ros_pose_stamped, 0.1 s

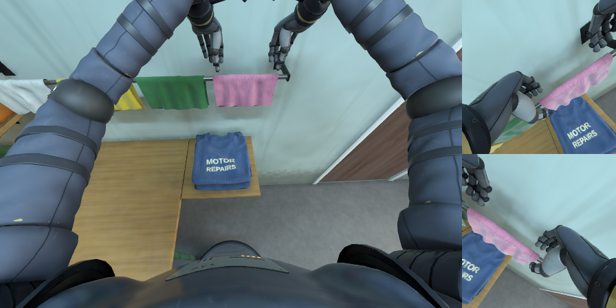R 648 -174 1322, -1 8 -100, 99 10 0, 38, tips 15 20 125, 21 73 126, 4 73 125, -13 74 122, -27 76 109. L 648 11 1322, 0 -8 -100, -100 10 -1, 37, tips 14 -21 124, 21 -73 125, 4 -73 125, -13 -74 122, -28 -76 109. Base. Head -3 54. Camera 122 -3 1554, 58 -3 -81, -5 -100 0
right_pose: {position: {x: 0.6484, y: -0.1743, z: 1.3225}, orientation: {x: -0.669, y: -0.742, z: -0.026, w: 0.032}}
right_gripper: {position: 0.0381}
right_thumb: {thumb_x: 0.0145, thumb_y: 0.0201, thumb_z: 0.1248}
right_index: {index_x: 0.0213, index_y: 0.0735, index_z: 0.1258}
right_middle: {middle_x: 0.0042, middle_y: 0.0728, middle_z: 0.1252}
right_ring: {ring_x: -0.0126, ring_y: 0.0737, ring_z: 0.1217}
right_little: {little_x: -0.0275, little_y: 0.0757, little_z: 0.1093}
left_pose: {position: {x: 0.6480, y: 0.0112, z: 1.3219}, orientation: {x: 0.672, y: -0.740, z: 0.029, w: 0.028}}
left_gripper: {position: 0.0372}
left_thumb: {thumb_x: 0.0144, thumb_y: -0.0207, thumb_z: 0.1242}
left_index: {index_x: 0.0214, index_y: -0.0727, index_z: 0.1251}
left_middle: {middle_x: 0.0040, middle_y: -0.0731, middle_z: 0.1251}
left_ring: {ring_x: -0.0125, ring_y: -0.0736, ring_z: 0.1215}
left_little: {little_x: -0.0277, little_y: -0.0757, little_z: 0.1091}
base: {forward: 0.0000, left: 0.0000, turn_left: 0.000}
head: {pan: -0.049, tilt: 0.951}

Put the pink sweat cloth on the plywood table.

right_pose: {position: {x: 0.6498, y: -0.1751, z: 1.3211}, orientation: {x: -0.669, y: -0.742, z: -0.026, w: 0.032}}
right_gripper: {position: 0.0377}
right_thumb: {thumb_x: 0.0147, thumb_y: 0.0201, thumb_z: 0.1248}
right_index: {index_x: 0.0213, index_y: 0.0728, index_z: 0.1253}
right_little: {little_x: -0.0274, little_y: 0.0753, little_z: 0.1093}
left_pose: {position: {x: 0.6495, y: 0.0116, z: 1.3206}, orientation: {x: 0.672, y: -0.739, z: 0.030, w: 0.028}}
left_gripper: {position: 0.0374}
left_thumb: {thumb_x: 0.0145, thumb_y: -0.0211, thumb_z: 0.1243}
left_index: {index_x: 0.0213, index_y: -0.0720, index_z: 0.1251}
left_middle: {middle_x: 0.0041, middle_y: -0.0730, middle_z: 0.1251}
left_ring: {ring_x: -0.0125, ring_y: -0.0735, ring_z: 0.1215}
left_little: {little_x: -0.0277, little_y: -0.0753, little_z: 0.1090}
base: {forward: 0.0000, left: 0.0000, turn_left: 0.001}
head: {pan: -0.048, tilt: 0.951}
